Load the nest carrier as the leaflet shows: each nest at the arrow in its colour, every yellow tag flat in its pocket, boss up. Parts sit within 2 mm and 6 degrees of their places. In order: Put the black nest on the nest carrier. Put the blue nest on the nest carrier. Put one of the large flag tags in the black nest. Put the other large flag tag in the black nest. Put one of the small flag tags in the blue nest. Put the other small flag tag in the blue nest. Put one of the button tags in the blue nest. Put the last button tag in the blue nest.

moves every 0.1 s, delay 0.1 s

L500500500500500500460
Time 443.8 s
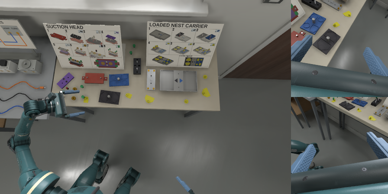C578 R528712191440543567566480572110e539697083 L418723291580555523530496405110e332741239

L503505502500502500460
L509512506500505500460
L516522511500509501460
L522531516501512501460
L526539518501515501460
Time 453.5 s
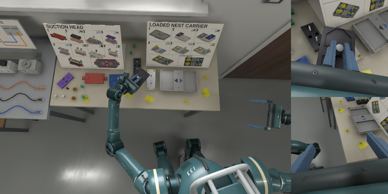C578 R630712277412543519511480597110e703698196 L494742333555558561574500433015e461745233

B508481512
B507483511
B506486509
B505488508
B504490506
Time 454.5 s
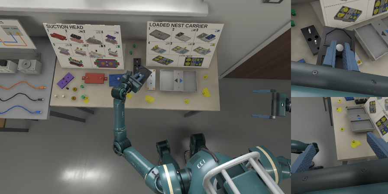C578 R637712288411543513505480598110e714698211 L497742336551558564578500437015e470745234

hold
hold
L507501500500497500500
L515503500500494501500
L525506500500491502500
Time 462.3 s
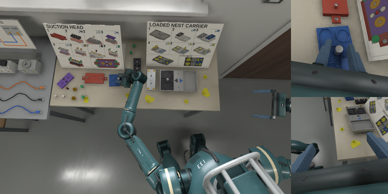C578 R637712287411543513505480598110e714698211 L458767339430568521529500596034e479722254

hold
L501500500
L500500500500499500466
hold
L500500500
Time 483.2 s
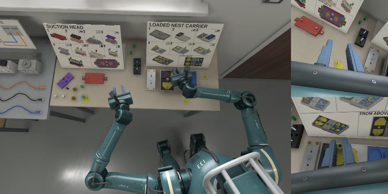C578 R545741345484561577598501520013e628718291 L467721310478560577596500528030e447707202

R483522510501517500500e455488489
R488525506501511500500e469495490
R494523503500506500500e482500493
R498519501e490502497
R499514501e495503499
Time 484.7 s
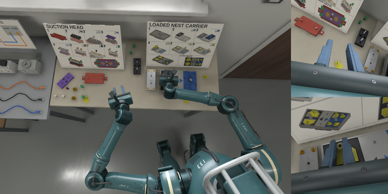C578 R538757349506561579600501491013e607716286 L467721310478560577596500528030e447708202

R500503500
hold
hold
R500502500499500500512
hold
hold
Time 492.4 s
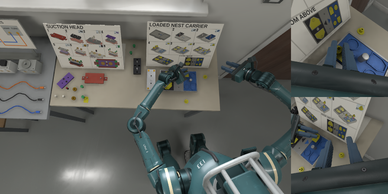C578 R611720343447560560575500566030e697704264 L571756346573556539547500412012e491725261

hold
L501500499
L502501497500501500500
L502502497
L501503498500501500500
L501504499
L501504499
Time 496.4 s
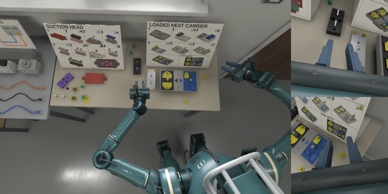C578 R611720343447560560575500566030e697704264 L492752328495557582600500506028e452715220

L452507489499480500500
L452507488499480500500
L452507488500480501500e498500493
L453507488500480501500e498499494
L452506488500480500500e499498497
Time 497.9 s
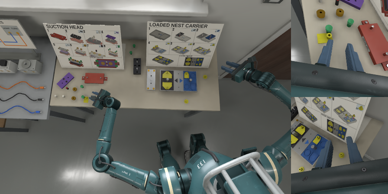C578 R611720343447560560575500566030e697704264 L417763310425558533541500591028e451718217

L484502495500493500500
L489502497500495500500
L495501499500497500500
hold
hold
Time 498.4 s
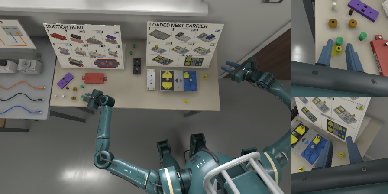C578 R611720343447560560575500566030e697704264 L409764307422558524529500596028e453718220

hold
L496504502
L493509503
L494511503
L497510502
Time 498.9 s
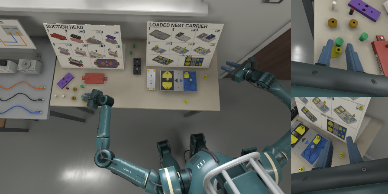C578 R611720343447560560575500566030e697704264 L407767308422558523529500596028e453719221

L499507501
L499506501
hold
L500502500
hold
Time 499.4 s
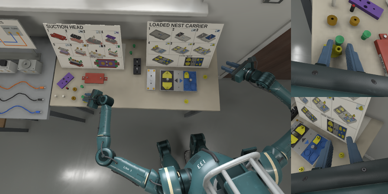C578 R611720343447560560575500566030e697704264 L406770309422558524529500596028e454721222

L500500499500500501472
hold
L500500500
hold
hold
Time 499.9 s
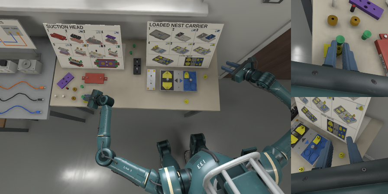C578 R611720343447560560575500566030e697704264 L406770309421557524529500596012e454721222

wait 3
L500490500
L500479500
L502466500500501499500
L506459501500503500500
L518459502500509500500
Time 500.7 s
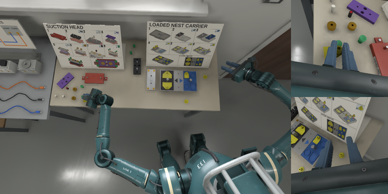C578 R611720343447560560575500566030e697704264 L406762309422557524530500596012e453718221

L529464503500515500500
L535474503500518500500
L537484504500519500500
L538493504500519500500
L539497504500519500500
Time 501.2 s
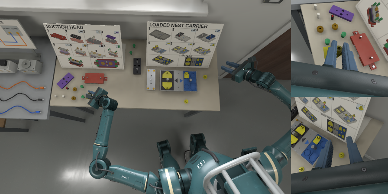C578 R611720343447560560575500566030e697704264 L421745310430557543553500585012e449713211

L539500504500520499500
L539501504500520499500
L538502503500520500500e498495489
L538502503500519500500
L539501504500519500500
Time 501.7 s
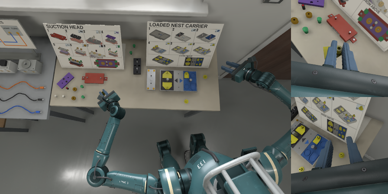C578 R611720343447560560575500566030e697704264 L441745312450557565579500561012e448712203

R500500500 L539502503500520500500
L539502503500520500500
L538502503500519499500
L538502503500519499500
L538502503500520500500
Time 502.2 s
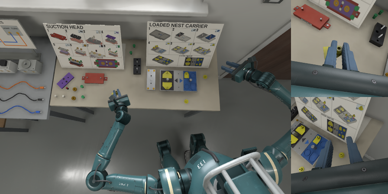C578 R611720343447560560575500566030e697704264 L462746313475557579595500530012e447711200

L539502503500520500500
L539502503500519500500
L539501503500519500500
L539501503500520500500
L539502503500520500500e501497511
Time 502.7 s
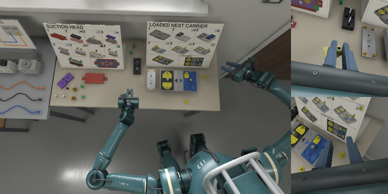C578 R611720343447560560575500566030e697704264 L482747314504557582600501495012e447712201

L538502503500519500500
L538501503500519500500
L538502502500519499500
L538502502500519499500
L538502502500519500500
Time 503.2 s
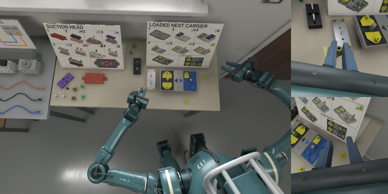C578 R611720343447560560575500566030e697704264 L503748316533557575592500460012e448712208

L538501503501519501500
L538501503501520500500
L538502502500520500500
L539502502500519500500
L539502502500519500500e513504529
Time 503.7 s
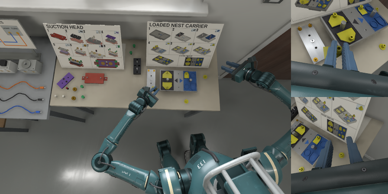C578 R611720343447560560575500566030e697704264 L523748317557557559572500430012e452714220

L538503502500519500500e514506528
L538502503500519501500
L538502502500519501500
L538501502500519500500
L538502502500519500500
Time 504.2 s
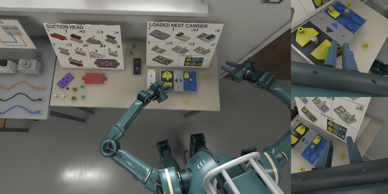C578 R611720343447560560575500566030e697704264 L544749317574557536543500410012e460718235

L538503502500519500500
L538503502500519500500
L538504502500519500500
L538504502501519500500
L537505501501519500500
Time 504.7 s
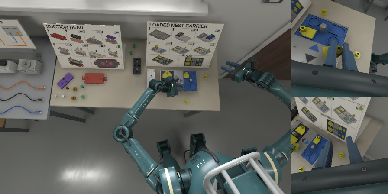C578 R611720343447560560575500566030e697704264 L564751318582557507509500400012e476723251

L534506501500517500500
L527508501500513501500
L519508501500509501500
L511508501500506500500
L507508501500504500500
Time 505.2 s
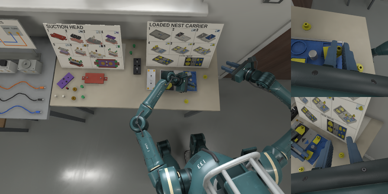C578 R611720343447560560575500566030e697704264 L579754318581557485481501402012e495724263

hold
L501502500
hold
hold
L500500501500501495500
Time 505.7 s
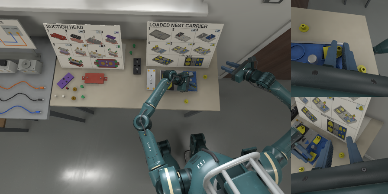C578 R611720343447560560575500566030e697704264 L581756319580557482478501403012e499725264

L500499501499502491500
L500500501498502489500
L500501501498502489500
L501505500498502491500
L501507500499501493500
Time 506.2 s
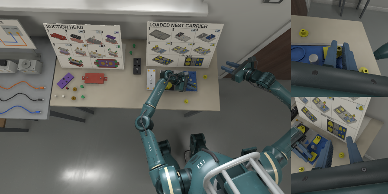C578 R611720343447560560575500566030e697704264 L581756319588543478475502403012e501730263

L500507500
L499507500500500499500
L499509500
L500510500
hold
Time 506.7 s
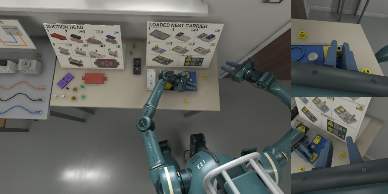C578 R611719343447560560575500566030e697704264 L581757319590536477474503404012e502733263

hold
L500505500500504505500
L500501500501507508500
L500500500501508508500
L500501500502506505500
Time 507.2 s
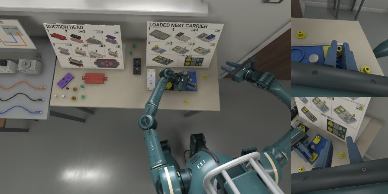C578 R611720343447560560575500566030e697704264 L581757319586542471467502406012e505731264

L500502500501503503500
L500504500
L500506500
L499507500
hold
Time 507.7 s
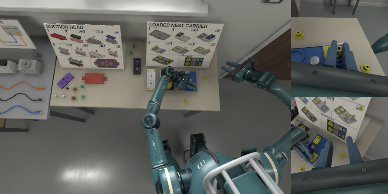C578 R611719343447560560575500566030e697704264 L581758319584544468464502407012e509728266

L500507500
hold
hold
L500505500502502507500
L501503500503504511500
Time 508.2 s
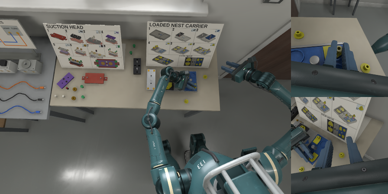C578 R611719343447560560575500566030e697704264 L581758319584544468463502407012e510728266

L501504500
L500506501501501504500
L500507501
L500509500
hold
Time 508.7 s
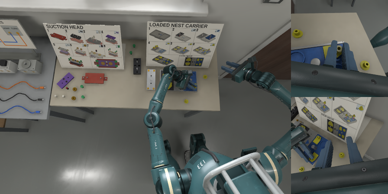C578 R611719343447560560575500566030e697704264 L581758319578552466459502409012e512725267

hold
L499503500501501507500
L498499500502502512500
L498500500502501510500
L499501500
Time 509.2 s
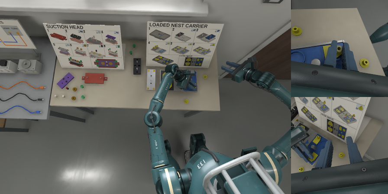C578 R611720343447560560575500566030e697704264 L581758319572560466458499409012e512723268

L499502500
L500503500
hold
hold
hold
L501501500499500500513
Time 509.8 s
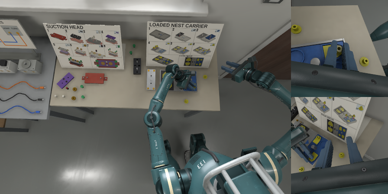C578 R611719343447560560575500566030e697704264 L581759319572561467458500409012e512722268

hold
hold
hold
hold
hold
L500490500
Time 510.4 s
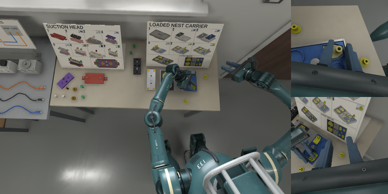C578 R611720343447560560575500566030e697704264 L581759319572561466458499409025e513722268

L499480499
L496477494501494500500
L492481488501488500503e450495488
L487489482500483500500
L487498479500481499500
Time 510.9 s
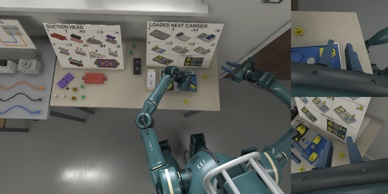C578 R611720343447560560575500566030e697704264 L579750316575562475469500405028e501720266

L486505478500481499500
L486508479500481500500
L487514479500481500500
L488520479500483499500
L491523484500488499500
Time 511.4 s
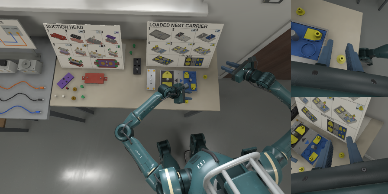C578 R611720343447560560575500566030e697704264 L571755304579562503504500400028e476721251

L494522491500493500500
L497519496500496500500
L499514498
L500508499
hold
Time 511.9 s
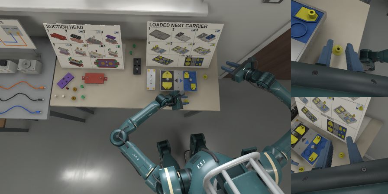C578 R611720343447560560575500566030e697704264 L569764301578561512514500401028e469724245

hold
hold
L503504500
L506509500499500501500
L506511500
L503509500500500500500
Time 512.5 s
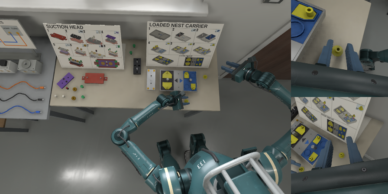C578 R611720343447560560575500566030e697704264 L571767301578562511514500401028e470725246

L501508500
L501506500
L501503500
hold
L500500500500500500472
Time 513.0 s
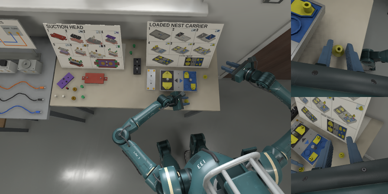C578 R611720343447560560575500566030e697704264 L572770301578562511514500401028e471727246

hold
hold
hold
hold
hold
L500490500
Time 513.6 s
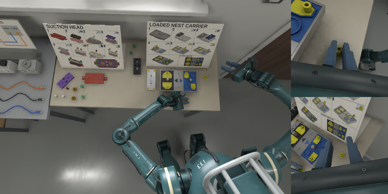C578 R611720343447560560575500566030e697704264 L572770301578562511514500401013e472727246

L500479501
L499467506
L499462515
L498471530500501500500
L498486541
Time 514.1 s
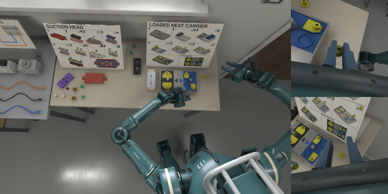C578 R611720343447560560575500566030e697704264 L571756305578562511514500401013e472722248

L498499539
L499505530
L500506520501499501500
L500505513
L500503507
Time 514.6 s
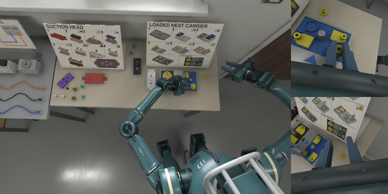C578 R611720343447560560575500566030e697704264 L571756321578562510513500401013e481722255

hold
hold
hold
L500503501
L501505501
L501505501
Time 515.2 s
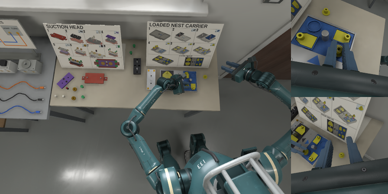C578 R611720343447560560575500566030e697704264 L571757323578562511513500401013e483723256

L500504500
L500504500
L500504500
L500503500
hold
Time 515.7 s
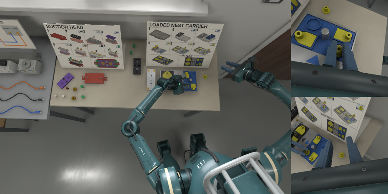C578 R611720343447560560575500566030e697704264 L571759323578562511513500401013e483724256

hold
L500501500500500500512
hold
hold
hold
hold
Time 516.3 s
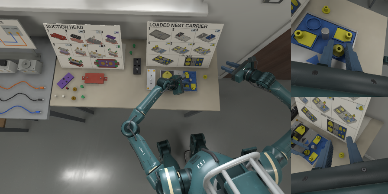C578 R611720343447560560575500566030e697704264 L571759323578562511514500401025e483724256

hold
R498509500500499500500 L500491500e499490502
R497520500500497500500 L498481500e497487501
R495533500500496500500 L489473500500495500500e488485495
R493541500501495501500 L478471499500490500505e478484487
R491548499501493501500 L468472499500486499500e471483480
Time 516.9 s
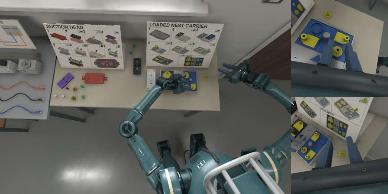C578 R609730343445560558572500569030e697706264 L568751323577562514518500402025e481720256

R491552499501493501500 L462476499500483499500e468482474
R491552499501493501500 L459479499500482499500
R492549499501493501500 L459481499500482499500
R494538499500495501500 L459482499500482500500
R496527500500497501500 L459483499500481500500
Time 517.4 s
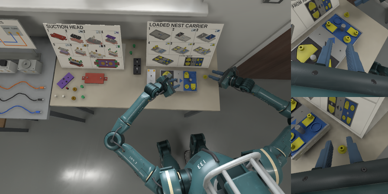C578 R604756343437558551563500578030e695714265 L548739322569561538548500412030e465711243

R496517500501498500500 L459484498500482499500
R498513500500498500500 L459484498500482499500
R499507500 L459484499500482500500
L459484499500482500500
L459485498500482500500
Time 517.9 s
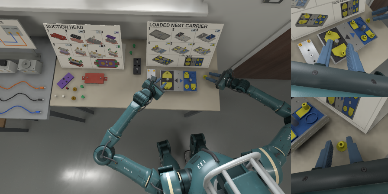C578 R603763343435557549561500580030e694718266 L526731322553561559574500433030e456705228

L459485498500482500500
L461485499500482500500
L464487499500484500500
L472490499500488500500e496493486
L480493499500491500500e498494491
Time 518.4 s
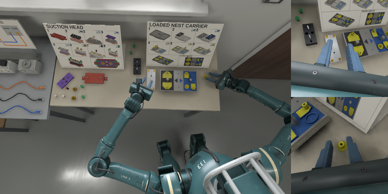C578 R603763343435557549561500580030e694718266 L506723321532561573591500459030e451702217

Re500497501 L486495500500493500500
L491496500500496500500
L495498500500498500500
hold
hold
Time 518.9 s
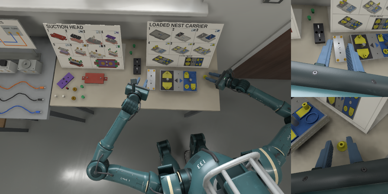C578 R603763343435557549561500580030e694717267 L500721321526560575595500468030e450700214

R497504503
R495509505501500500500
R494510504
R497509503
R498507502
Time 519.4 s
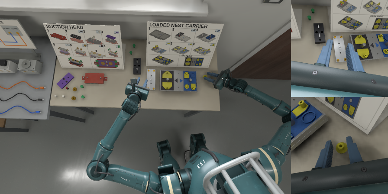C578 R601766345435557550560500580030e692719268 L500721321526560575595500468030e450700214

R499506501
hold
R500501500
R500500500500500500470
hold
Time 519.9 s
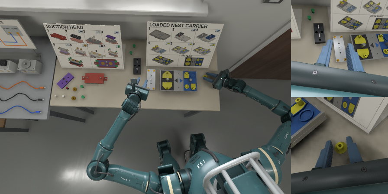C578 R601768345435557550561500580030e691720269 L500721321526560575595500468030e450700214

R500500500
hold
hold
hold
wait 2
R500491500
